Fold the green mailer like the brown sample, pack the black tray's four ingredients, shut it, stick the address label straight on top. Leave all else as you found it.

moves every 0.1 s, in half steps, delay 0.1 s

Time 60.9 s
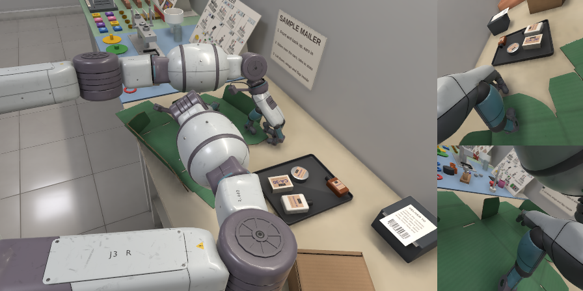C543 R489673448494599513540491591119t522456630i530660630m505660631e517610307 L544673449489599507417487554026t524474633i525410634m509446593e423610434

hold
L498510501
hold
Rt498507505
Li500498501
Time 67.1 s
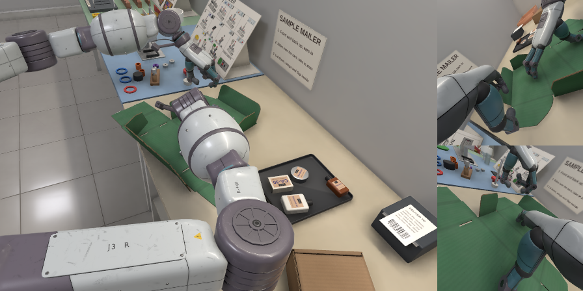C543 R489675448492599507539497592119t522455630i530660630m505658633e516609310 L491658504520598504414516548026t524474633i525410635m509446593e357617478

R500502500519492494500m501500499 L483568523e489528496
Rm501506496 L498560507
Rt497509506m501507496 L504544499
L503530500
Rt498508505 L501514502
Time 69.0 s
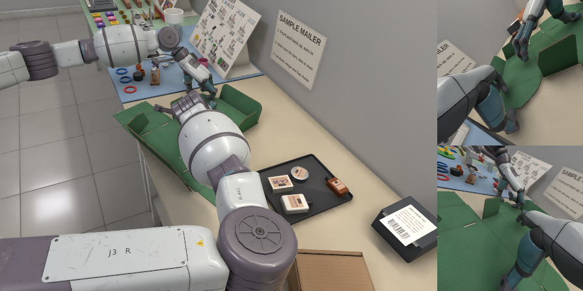C543 R488673448493599511535492593119t521456630i530660630m506660632e517609308 L491672506519598504413515548027t524475634i525410635m509446593e357625477

R503538503 L509506495t501500500
R503528500504500499500 L510504494t501499500
L512498492
L510490494
L511480491t502498499
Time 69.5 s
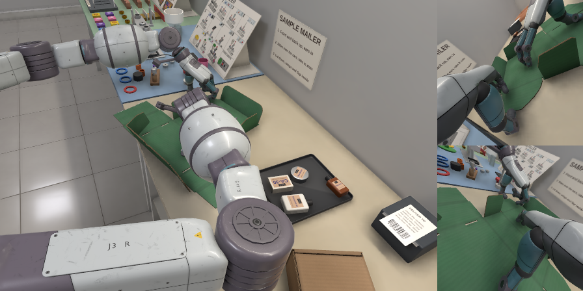C543 R488675448491599505535498594119t521455629i530660630m505661630e516608311 L492672505520598504413516547028t523476635i525410635m509446593e358625476

Rt499506505 L514470488t502497498e504478505
Rm502498502 L523458477498504501500
L533450465495508504500t503496498
L548460452493512504500
Rm502497503 L556482446491516505500
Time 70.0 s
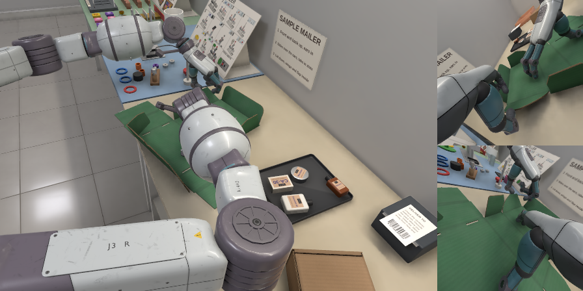C543 R488675448491599505535498594119t521455629i530660630m505662630e516608311 L497661500519598501415516551026t523475633i525410635m509446593e362620477

Rm502496503 L558512444491518508500
Rt500507505m502496503 L553538451491518508500t503498500e577504464
L542554460491514505500e565510467
Rm502495503 L532558472495510504500t501499500
L521554484497506503500
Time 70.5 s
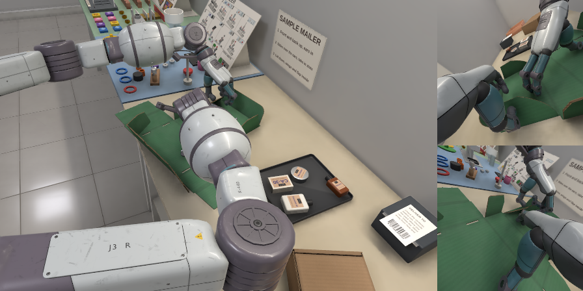C543 R488675448491599505535498594119t521455629i530660630m506662631e516608311 L509666486513599491423516562024t526472632i525410635m509446593e381619469

L510542494t499501501
L503524500t498501501
Rm501494503 L503516503
Rt500508506 Lt498502502
Rm501494503 L503512503t498503503
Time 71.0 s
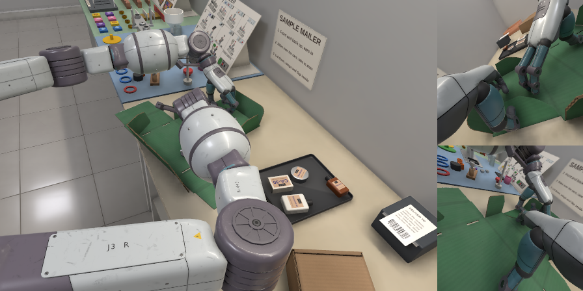C543 R488675448491599505535498594119t521455629i530660630m506661631e516608311 L510671485512599490424515563023t526471631i525410635m509446593e385622465

L500494506t497503503
Rm500494504 L496474511t497504503
L484454524502494496500
L471448534506486495500e437478537
L463460540506484495500
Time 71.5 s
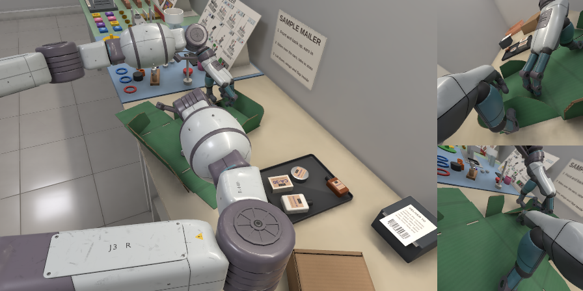C543 R488675448491599506535498594119t522455629i530660630m507661631e516608311 L508664488514599492422515561027t523475635i525410635m509446593e382620468

L466476537505486496500t501499499
Rt500509506m500494503 L472494535505490496500
L478498530503492497500
Rt500509507 L484480522502496499500
L491460514
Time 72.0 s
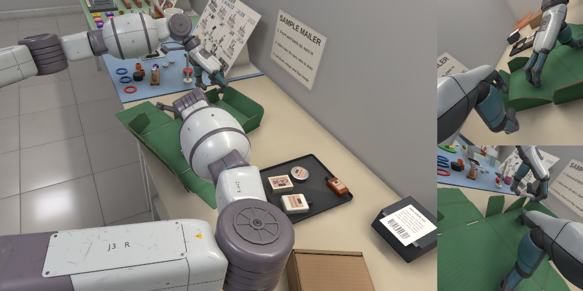C543 R488675448491599506535498594119t521455629i530660630m506661631e516608311 L499658497517598499416515553026t524474634i525410635m509446593e367618475

L497468508
Rt500510507 L501492504
hold
Rm500494503
L500500500e493492504
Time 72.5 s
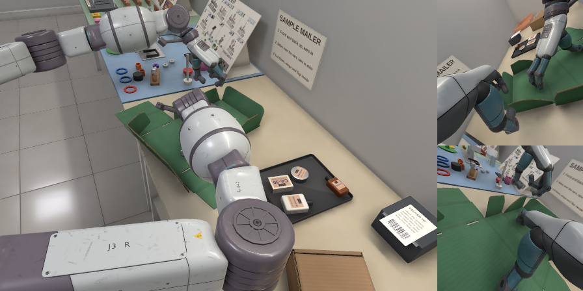C543 R488675448491599506535498594119t521455629i530660630m506661631e516608310 L498652498518598499416516553026t524474634i525410635m509446593e366615476

L487478488502502499500e471484512
Rm500493503 L465458472506504498500
L441462454509508498500
Rt500511508 L423482437511510498500
Rm499494504 L417494429511512498500e395498520
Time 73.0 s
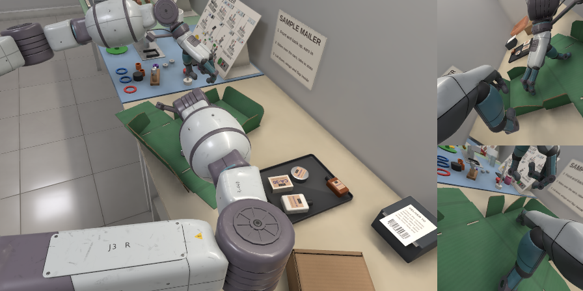C543 R488675448491599506535498594119t521455629i530660630m506660631e516608311 L486644487520598506419513558026t524474634i525410635m509446593e349613481

L417496429510512496500e401496515
L417494429510512496500e404496509
L417498429511512498500e409494505
L415496431511512498500e416494502
L414496429510512499500e416492499
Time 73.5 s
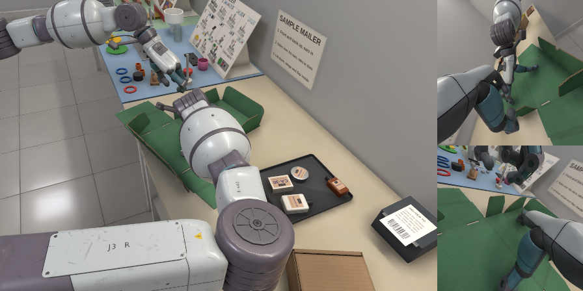C543 R488675448491599506534498594119t521455629i530660630m506660632e516608310 L466642470524596515426509566026t524474634i525410635m509446593e328611483

Rt501512508 L417496429510512499500e419488496
L424496434510512499500e428490494
L453498461506508500500e456494496
L485502489
Rt501511508 L503506503498502501500
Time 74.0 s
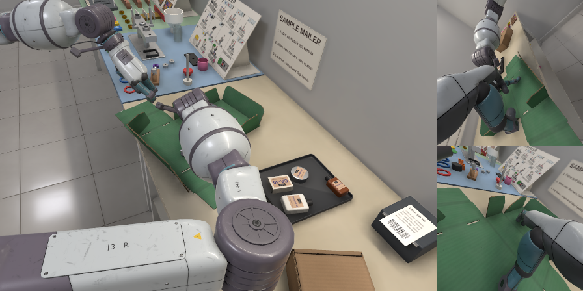C543 R488675448491599505534498594119t521456630i530660630m505660632e516608311 L447639454528593522432504573026t524474634i525410635m509446593e308609482

Rm500495503
hold
Lt501502504i499496507m500500505
Rt500512508 Lt501512515i500483517m499496525
Lt502527519i502470518m497471550
Lt498533513i504471510m497442552
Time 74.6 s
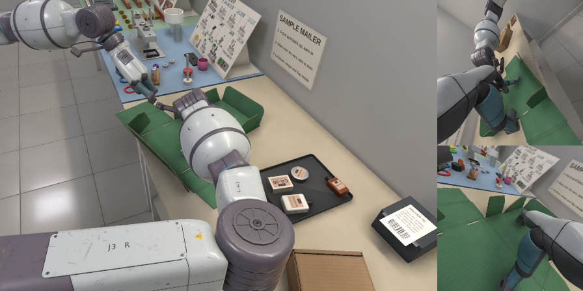C543 R488675448491599506534498594119t522455630i530660630m506660632e516608310 L447640455528594521432504573033t525478640i524403644m508446602e308609482

Rm500495502 Lt498526503i505480501m499431533
Lt497513499i504491499
Lt498505499m500477501
hold
hold
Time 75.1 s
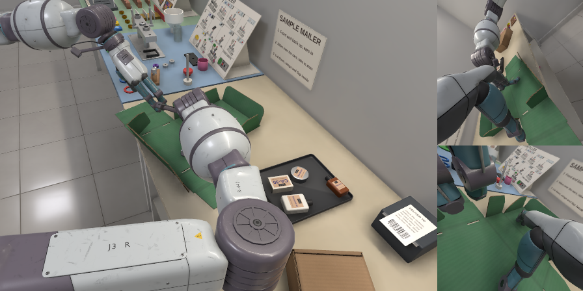C543 R488675448491599505534498594119t521455630i530660630m506660631e516608311 L447640455528594521432504573119t522513652i530370653m506372655e309609482

R504504502m500496503 L512544492
R503480500 L519584486
R500464500m500500501e504484486 L515604490e505536496
R495452494t500502502m500503498e505474488 L505598496e495532494
R491446489t500492495m500504498 L499580498e495530494
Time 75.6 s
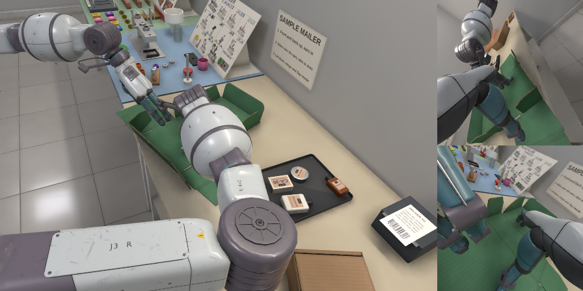C543 R488669448491599507535497594119t522466637i530660630m506657634e517605309 L450657453527594521432504573119t521513652i530370653m505370655e310616481

R491448489t500490493 L499566498e493524495
R491450492t500491494 L500552500
R492458494 L500540500
R496474495 L500524500
Rt500499499 Lt504498501
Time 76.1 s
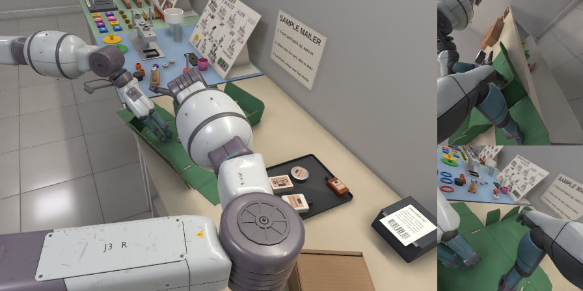C543 R485656446492599508535495594119t522456631i530660630m506660632e517599307 L450669452528594522432503573119t518516651i529370653m505370655e309620481

R503504503 L503522503t506498501
hold
Lt507497502
Lt508496502i503500500
R504504505 Lt509496502
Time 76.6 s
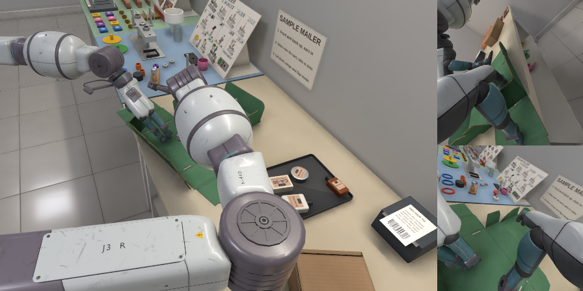C543 R485655446492599508535495594119t522455630i530660630m506660632e517599307 L450669452528594522432503573119t518515651i528370653m505370655e309620481

R505506506 Lt509496502
Lt509495502i503500500
Lt510495502i503499500
hold
Lt510494503i503499500
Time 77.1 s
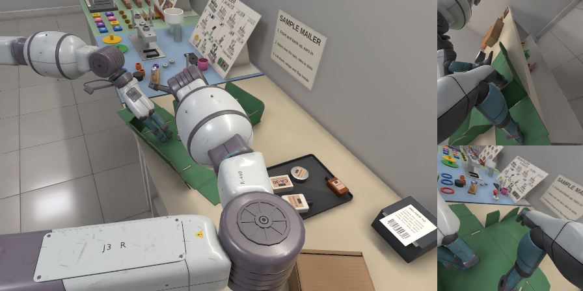C543 R486656446492599508535495594119t522455630i530660630m506660632e517599307 L450669452528593522432503574119t519516651i529371654m505370655e309620481

Rt500501500i500499501m500499500 Lt511494503
Rt500505506i497493508m500483507 Li503500500
Rt502513513i494486514m500436505 Lt511494502
Rt501522518i493475519m501407478
Rt500524515i495480513m502422460 Lt511493503i503500500
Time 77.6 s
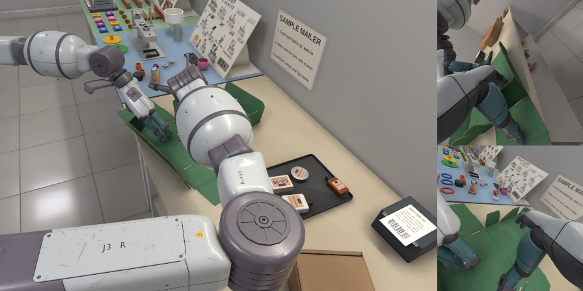C543 R486656446492599508535495594119t522461636i527654638m506635640e517599307 L450669452528593522433503574119t520515651i530370654m505370655e309620481

Rt502517509i497484508m501459458 Lt512492503
Rt499510503i499492503m501487478
Rt499504501m501496491 Lt512492503
Ri500498501 Lt512491503
hold
